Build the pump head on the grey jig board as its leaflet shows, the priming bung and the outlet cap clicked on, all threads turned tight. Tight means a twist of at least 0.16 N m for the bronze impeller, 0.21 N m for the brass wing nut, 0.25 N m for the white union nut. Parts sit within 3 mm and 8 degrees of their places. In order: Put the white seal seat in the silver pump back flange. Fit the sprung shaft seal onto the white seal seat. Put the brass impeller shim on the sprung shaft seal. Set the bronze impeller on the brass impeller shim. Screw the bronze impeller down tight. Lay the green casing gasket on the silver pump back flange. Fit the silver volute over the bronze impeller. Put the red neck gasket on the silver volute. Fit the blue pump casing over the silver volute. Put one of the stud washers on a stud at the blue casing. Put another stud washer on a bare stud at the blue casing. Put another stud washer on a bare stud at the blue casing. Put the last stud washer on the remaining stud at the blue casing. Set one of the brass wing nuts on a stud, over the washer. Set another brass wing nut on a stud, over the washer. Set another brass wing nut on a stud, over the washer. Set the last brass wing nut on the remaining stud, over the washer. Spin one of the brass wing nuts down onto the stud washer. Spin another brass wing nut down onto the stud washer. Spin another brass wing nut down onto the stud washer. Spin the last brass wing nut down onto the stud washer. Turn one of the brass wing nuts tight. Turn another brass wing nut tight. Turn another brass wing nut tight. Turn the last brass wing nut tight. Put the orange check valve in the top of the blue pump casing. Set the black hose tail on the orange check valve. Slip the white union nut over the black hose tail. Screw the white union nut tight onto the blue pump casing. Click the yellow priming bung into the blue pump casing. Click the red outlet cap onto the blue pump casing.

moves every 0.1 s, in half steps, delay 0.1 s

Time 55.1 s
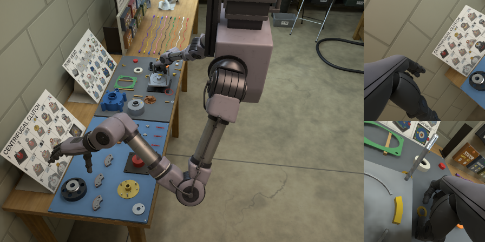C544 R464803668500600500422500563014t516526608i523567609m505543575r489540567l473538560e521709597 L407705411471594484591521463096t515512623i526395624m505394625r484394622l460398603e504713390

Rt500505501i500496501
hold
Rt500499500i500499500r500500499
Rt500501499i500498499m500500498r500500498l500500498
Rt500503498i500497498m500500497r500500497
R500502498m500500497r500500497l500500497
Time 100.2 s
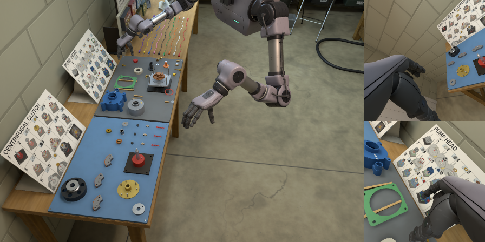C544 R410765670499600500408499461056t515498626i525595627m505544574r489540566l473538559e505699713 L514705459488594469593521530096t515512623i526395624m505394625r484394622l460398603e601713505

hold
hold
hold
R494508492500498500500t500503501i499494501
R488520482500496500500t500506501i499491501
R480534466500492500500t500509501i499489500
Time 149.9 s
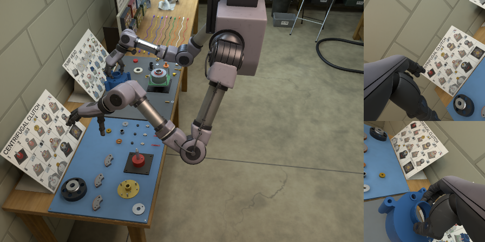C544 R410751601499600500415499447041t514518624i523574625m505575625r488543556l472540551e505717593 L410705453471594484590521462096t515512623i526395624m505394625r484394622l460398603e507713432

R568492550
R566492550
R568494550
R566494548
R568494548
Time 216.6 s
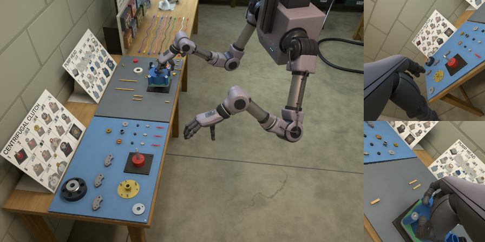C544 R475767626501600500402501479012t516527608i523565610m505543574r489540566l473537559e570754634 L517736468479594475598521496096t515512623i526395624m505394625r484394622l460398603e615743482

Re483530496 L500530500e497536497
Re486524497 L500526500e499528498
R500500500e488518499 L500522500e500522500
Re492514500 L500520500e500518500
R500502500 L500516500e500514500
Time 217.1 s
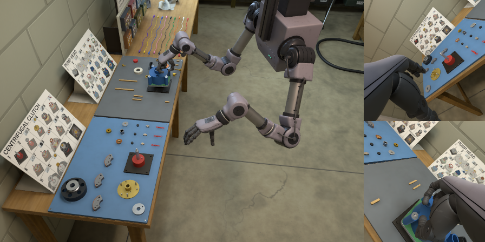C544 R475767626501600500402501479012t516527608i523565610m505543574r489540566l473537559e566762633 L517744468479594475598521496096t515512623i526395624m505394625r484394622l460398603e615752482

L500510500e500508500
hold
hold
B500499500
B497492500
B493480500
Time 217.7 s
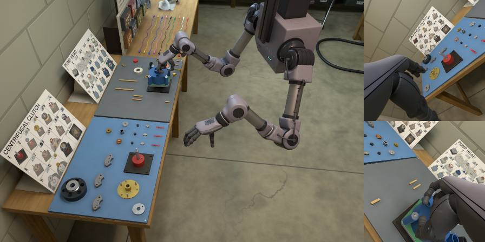C544 R475767626501600500402501479012t516527608i523565610m505543574r489540566l473537559e565763633 L517746468479594475598521496096t515512623i526395624m505394625r484394622l460398603e615754482

B488466500
B485454500
B483448500
B482445500
B482448500
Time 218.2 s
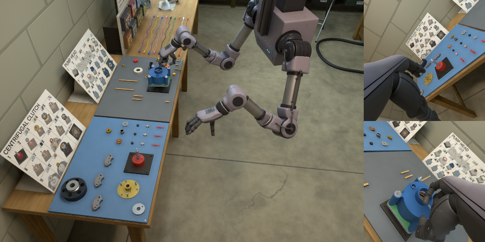C544 R477767646501600500402501479012t516527608i523565610m505543574r489540566l473537559e567763653 L519746488479594475598521496096t515512623i526395624m505394625r484394622l460398603e617754502

B485456500
B489467500
B494480500
hold
hold
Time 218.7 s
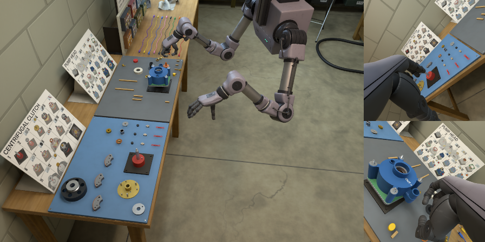C544 R480767670501600501402501479012t516527608i523565610m505543574r489540566l473537559e569763676 L521746512479595475598521496096t515512623i526395624m505394625r484394622l460398603e619754525

hold
hold
hold
hold
hold
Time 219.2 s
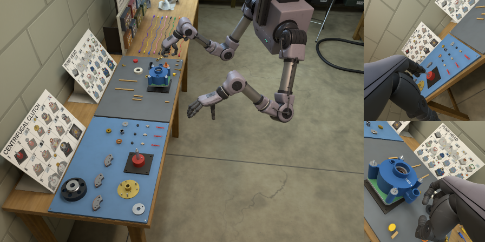C544 R480767669501600500402501479012t516527608i523565610m505543574r489540566l473537559e569763676 L521746511479594475598521496096t515512623i526395624m505394625r484394622l460398603e619754524

hold
R484504498500496500500t500498500i500503500
R463510492500490500500t500496500i501505500
R433518487500482500500
R409522483500474500500i500502500
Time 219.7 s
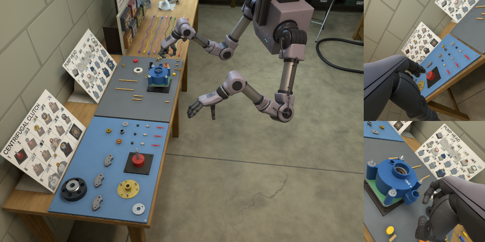C544 R476768668501600500403501475015t516525608i523568610m505543574r489540566l473537559e567762676 L521746511479594475598521496096t515512623i526395624m505394625r484394622l460398603e619754524

R393526481500470502500
R390530480500468502500
R400536480501472502500
R420538483501478504500
R447548489499484504500
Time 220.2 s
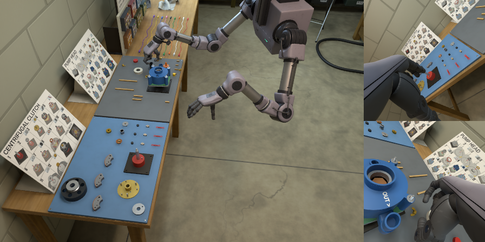C544 R449776663502600501413502451018t516523608i523570610m505543574r489540566l473537559e546747678 L521746511479594475598521496096t515512623i526395624m505394625r484394622l460398603e619754524

R472554495500492502500
R490546498
R499532498
R500514498
R500506500
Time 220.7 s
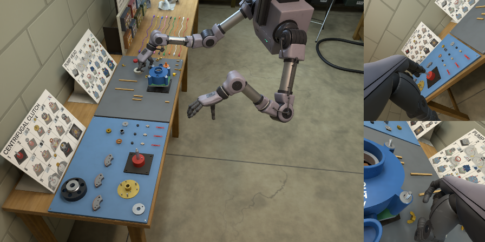C544 R442788661501600501417502444018t516523608i523570610m505543574r489540566l473537559e541741677 L521746511479594475598521496096t515512623i526395624m505394625r484394622l460398603e619754524

hold
hold
R500516500
R500534498498500501500
R502550499
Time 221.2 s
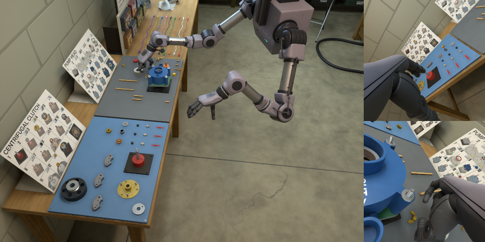C544 R442790662501600501417501444018t516523608i523570610m505543574r489540566l473537559e541741677 L521746511479594475598521496096t515512623i526395624m505394625r484394622l460398603e619754524

R502556500
R500540500
R499522498
R500510498
hold
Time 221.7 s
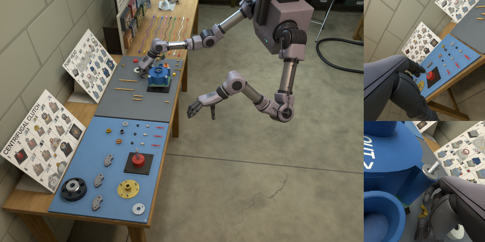C544 R442801661500600500417500444018t516523608i523570610m505543574r489540566l473537559e540740677 L521746511479594475598521496096t515512623i526395624m505394625r484394622l460398603e619754524

R500500500498500500500
hold
hold
Rt500502500i500498500
Rt500505500i500495500
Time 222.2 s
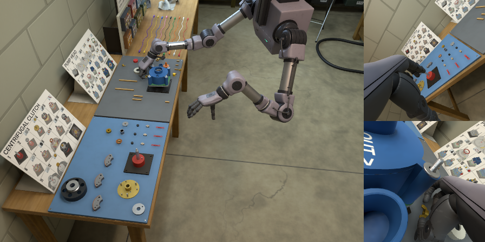C544 R442801661500600499417500444018t516523608i523570610m505543574r489540566l473537559e540740677 L521746511479594475598521496096t515512623i526395624m505394625r484394622l460398603e619754524

Ri500495500
Ri500496500
Rt500498500i500499499
Rt500500499i500497498m500500498r500500498l500500499
Rt501502498i500496498m500500497r500500497l500500497
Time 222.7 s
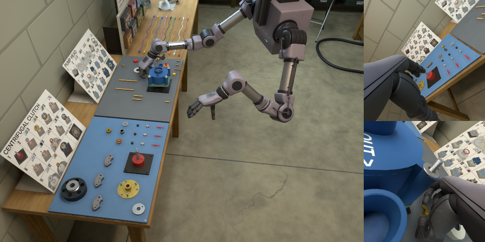C544 R442801661500600499417500444013t516526608i523565609m505543574r489540566l473537559e540740677 L521746511479594475598521496096t515512623i526395624m505394625r484394622l460398603e619754524

Rt500503499i499496499m500500497r500500497
Rt500504499m500500497r500500497l500500498
Ri500495499m500500497r500500497l500500498
Rm500500497r500500497l500500498
Rm500500497r500500497l500500498
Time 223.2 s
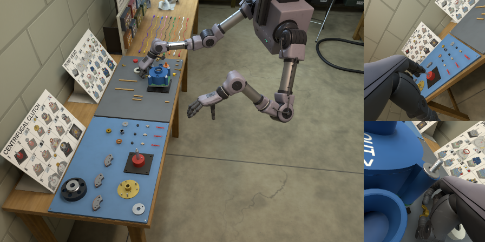C544 R442801661500600499417500444013t515526608i522564610m505544569r489540561l473537555e540740677 L521746511479594475598521496096t515512623i526395624m505394625r484394622l460398603e619754524

R500498500
R500490500t501504499m500500497r500501498l500501498
R500470500
R500446500t501502499i500497498m500501499r500501500l500501499
R500420500m500501501l500501501
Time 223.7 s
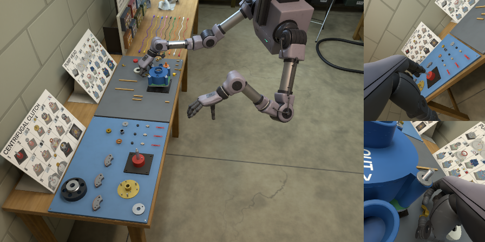C544 R442797661500600499417500444013t515526609i522564610m505544565r488541558l473538553e541741677 L521746511479594475598521496096t515512623i526395624m505394625r484394622l460398603e619754524

R500404500m500500502r500500502
R500404500495502495500
R502418500486506488500
R504440501474514481500t501503499
R508466500461520474500t501504499i500496499m500500499r500500499
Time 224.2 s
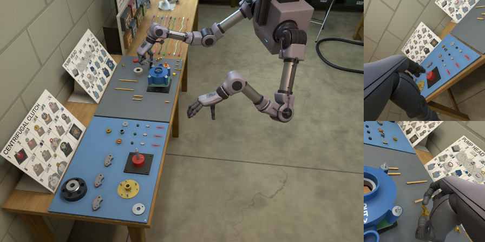C544 R443773661505600492415500447013t515526609i522564609m505544567r488541560l473539554e539740678 L521746511479594475598521496096t515512623i526395624m505394625r484394622l460398603e619754524

R511484499452522469500l500500499
R511492497450524469500
R513494497448526470500m500501499r500501499
R515496498447526474500
R515496498444526475500i500496498
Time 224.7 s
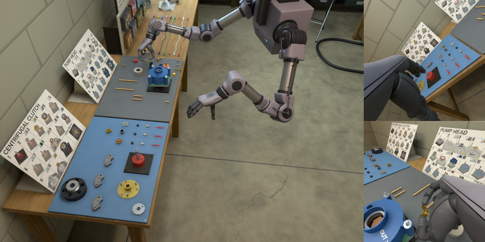C544 R446769658524581447406506467013t516526609i522564610m505544565r488542558l473539553e538738689 L521746511479594475598521496096t515512623i526395624m505394625r484394622l460398603e619754524

R515496498442526477500
R517498496443524479500
R520500495442526483500r500500499
R518500494442526485500
R518502494441526487500
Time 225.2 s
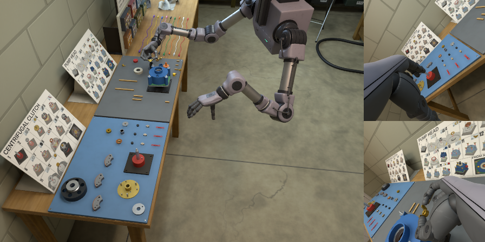C544 R451766655518538409402512485014t516526609i522564610m505545565r488542557l473539553e547746700 L521746511479594475598521496096t515512623i526395624m505394625r484394622l460398603e619754524

R516506494449522489500
R514514493459518491500
R507518496474512497500t500503499
R504518499488506499500i500497498r500500501
Rt500502499m500499501r500499502l500500501
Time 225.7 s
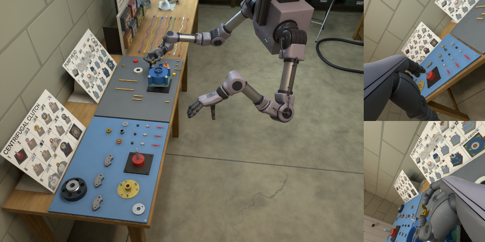C544 R454768654504501400401516496014t515525609i522564610m505545565r488542557l473539553e557754705 L521746511479594475598521496096t515512623i526395624m505394625r484394622l460398603e619754524

R500504498m500499502
Ri500498499r500499502
Rm500500502l500500501
hold
hold
hold
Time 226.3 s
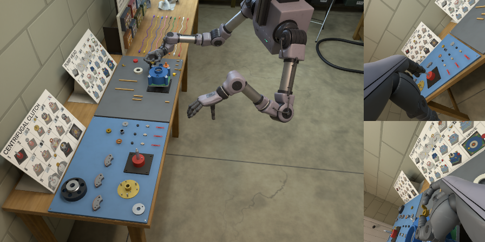C544 R454768653504500400401516496013t515526609i522564609m505544568r488541560l473539554e558755704 L521746511479594475598521496096t515512623i526395624m505394625r484394622l460398603e619754524

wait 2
R500502500498500500500
R500506498494500499500
R499508498494500499500
R498510500
R500510500
R500512500
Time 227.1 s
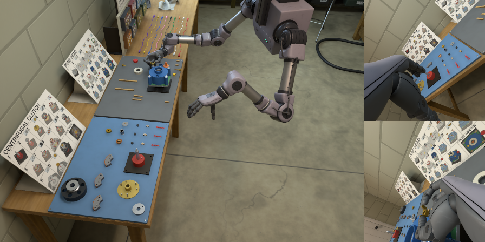C544 R454770653504497400402517496013t515526609i522564609m505544568r488541560l473539554e557754704 L521746511479594475598521496096t515512623i526395624m505394625r484394622l460398603e619754524

R500510500
R500508500
hold
R500498500
R500498498
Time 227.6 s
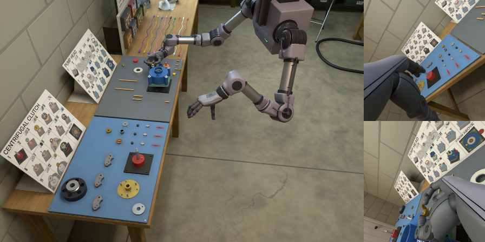C544 R454772653504497400402517496014t516525609i522564609m505544568r488541560l473539554e557754704 L521746511479594475598521496096t515512623i526395624m505394625r484394622l460398603e619754524

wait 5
Rt500501500i500499500
Rt500499500i500501500
hold
Rt500498500i500502500
Rt500498500
Rt500497500i500503500
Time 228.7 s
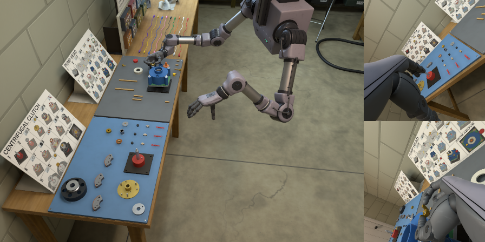C544 R454772653504497400402517496015t515524609i523565609m505544568r488541560l473539554e557754704 L521746511479594475598521496096t515512623i526395624m505394625r484394622l460398603e619754524

Rt500499500i500503500m500500503r500499503l500499502
Ri500503501m500500504r500499504l500499504
Rm500500505r500499504l500499504
R500498500r500500503
R500490500
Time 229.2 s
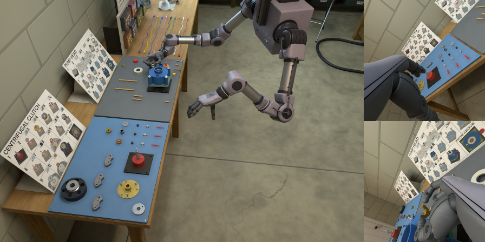C544 R454772653504497400402517496019t515522609i523569610m505544573r489540564l473538558e557754704 L521746511479594475598521496096t515512623i526395624m505394625r484394622l460398603e619754524

R503482503504498501500m500500501l500500501
R514476512515496504500r500500501
R526480519530496506500
R542496529547494510500
R553508534558490515500
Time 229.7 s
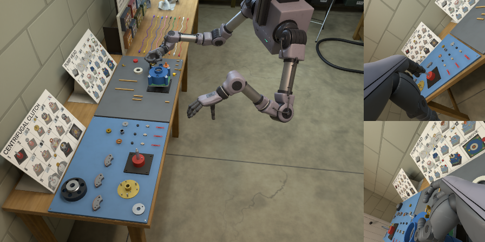C544 R457768655506509401401515496019t515522609i523570610m505544574r489540566l473538560e560756707 L521746511479594475598521496096t515512623i526395624m505394625r484394622l460398603e619754524

R558516538563490518500
R559520536563490520500
R561522534565488521500
R561522534565488521500
R561522534564488523500
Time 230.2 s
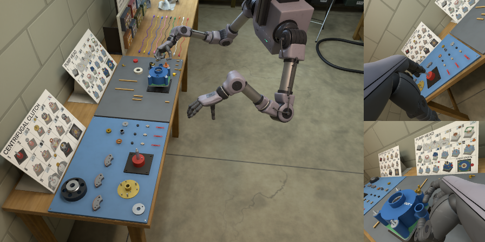C544 R472774666507563423400501492019t515522609i523570610m505544574r489540566l473538560e573760714 L521746511479594475598521496096t515512623i526395624m505394625r484394622l460398603e619754524

R562524532564488525500
R564526531564488525500
R562530530562488524500
R553534526552490522500
R542536521541492519500
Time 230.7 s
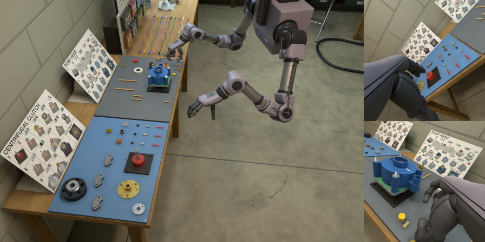C544 R490782678491597476404486478019t515522609i523570610m505544574r489540566l473538560e594768707 L521746511479594475598521496096t515512623i526395624m505394625r484394622l460398603e619754524

R528534513526494511500
R511524505514496503500
R502514500
R500504500500500500500
R502502500
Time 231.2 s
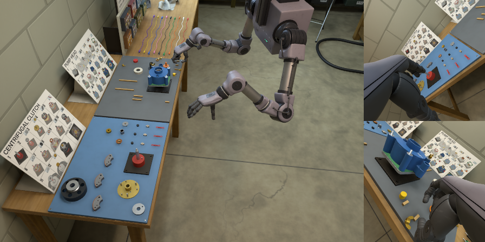C544 R494788681485599493406483471019t515522609i523570610m505544574r489540566l473538560e600770703 L521746511479594475598521496096t515512623i526395624m505394625r484394622l460398603e619754524

hold
R500504498
R499518498
R500534500500500502500
R500550500
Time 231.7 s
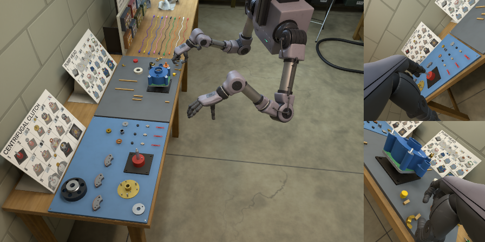C544 R494790681485599492406483472019t515522609i523570610m505544574r489540566l473538560e601770703 L521746511479594475598521496096t515512623i526395624m505394625r484394622l460398603e619754524

R500554500500500502500
R500542498
R500522500
R500508500
hold
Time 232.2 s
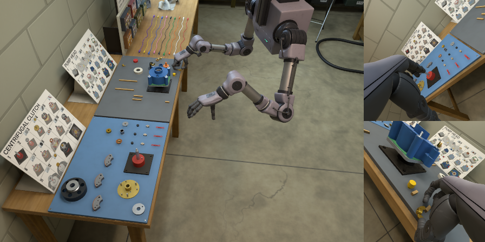C544 R494801681483598492406482471019t515522609i523570610m505544574r489540566l473538560e604771701 L521746511479594475598521496096t515512623i526395624m505394625r484394622l460398603e619754524

hold
R500500500t500502500i500498500
Rt500505500i499495500
hold
hold
Rt500497500
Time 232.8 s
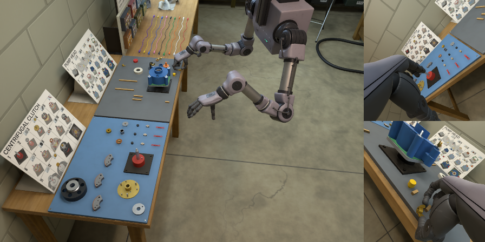C544 R495801681483598492406482472013t515526609i523566610m505544574r489540566l473538560e604771701 L521746511479594475598521496096t515512623i526395624m505394625r484394622l460398603e619754524

Rt501500499i500497499m500500499r500500499l500500499
Rt501502499i500496498m500500497r500500497l500500497
Rt500504499i499495498
Rt500504499m500500497r500500497l500500498
Rm500500497r500500497l500500498
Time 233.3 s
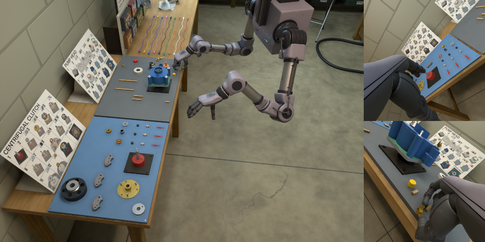C544 R494801681483598492406482472013t516525609i522564609m505544572r489540564l473538557e604771701 L521746511479594475598521496096t515512623i526395624m505394625r484394622l460398603e619754524

Rt501505498m500500497r500500497l500500498
Rm500500497r500500497l500500498
hold
R500498500m500500497r500501498l500501498
R500494500
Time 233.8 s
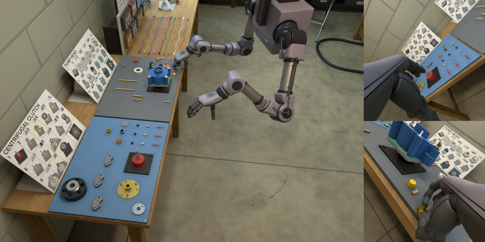C544 R494801681483598492406482472013t515526608i522564610m505544567r489540559l473538554e604771701 L521746511479594475598521496096t515512623i526395624m505394625r484394622l460398603e619754524

R500476500
R500454500m500501499r500501499l500501499
R500430500
R500408500
R500396502
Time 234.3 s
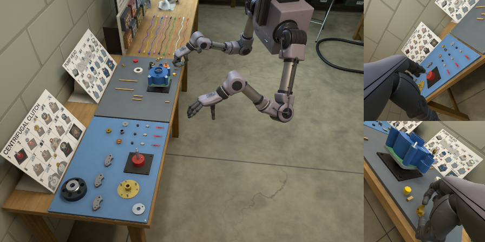C544 R495789681483598492406481472013t515526608i522564610m505545564r488542557l472540552e601770703 L521746511479594475598521496096t515512623i526395624m505394625r484394622l460398603e619754524

R498396501
R500414500
R500442500
R500468500
hold
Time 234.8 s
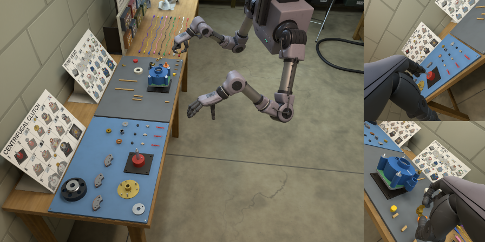C544 R494767681483598492406481472013t515526608i522564610m505545564r488542557l472540552e591768707 L521746511479594475598521496096t515512623i526395624m505394625r484394622l460398603e619754524

hold
hold
R500500500
B500501501
B499508507
B497520518
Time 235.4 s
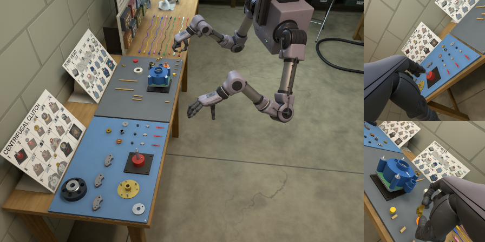C544 R494766681483598492406482471013t515526608i522564610m505545564r488542557l472540552e591768707 L521746511479594475598521496096t515512623i526395624m505394625r484394622l460398603e620754524

B495534529
B494545539
B492555547
B491558550
B490561553
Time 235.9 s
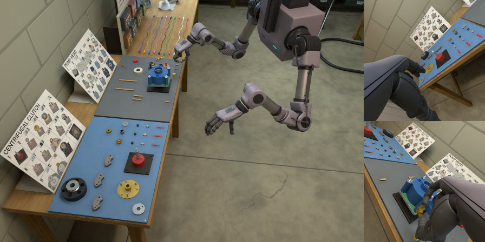C544 R497766646484598490410482461013t515526608i522564610m505545564r488542557l472540552e590768684 L543746481482594473597521508096t515512623i526395624m505394625r484394622l460398603e640754506

B490559552
B491554547
B492547542
B494537533
B496525522
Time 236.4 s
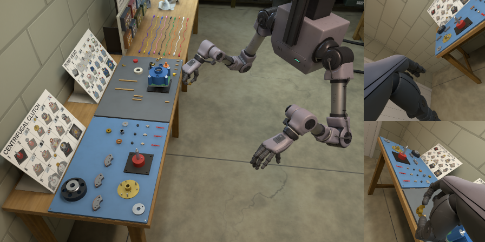C544 R510766593487598487419482445013t515526608i522564610m505545564r488542557l472540552e594768647 L586746439487594470594521526096t515512623i526395624m505394625r484394622l460398603e676754482

B499511510
hold
hold
hold
hold
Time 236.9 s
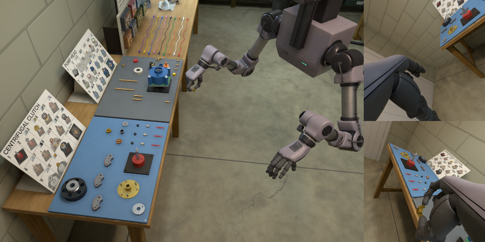C544 R513766583487598487421482441013t515526608i522564610m505545564r488542557l472540552e595768639 L596746432488594469593521530096t515512623i526395624m505394625r484394622l460398603e684754478

hold
hold
hold
R494500507507504504500
R486498515516510510500
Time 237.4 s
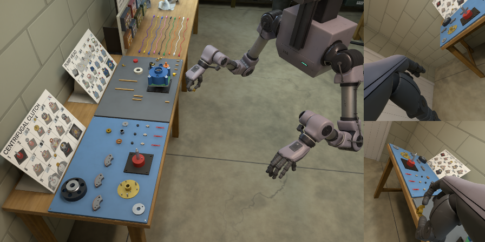C544 R513766583487598487421482441013t515526608i522564610m505545564r488542557l472540552e595768640 L596746432488594469593521530096t515512623i526395624m505394625r484394622l460398603e684754478

R475498527528520520500
R463500538539526525500
R460500543547530526500
R455498546553532528500
R455500546553532526500
